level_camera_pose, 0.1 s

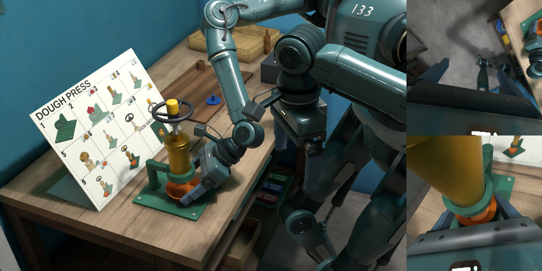R -101 735 869, -77 64 -6, -8 0 100, 90. L 120 492 628, 0 100 0, -27 0 96, 110. Base. Camera 767, -4 56 83, 100 8 0
R475684467423564494492500600090 L530623407500600500473500596110 B500500500

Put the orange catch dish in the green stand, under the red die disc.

R474684467423564494493500600085
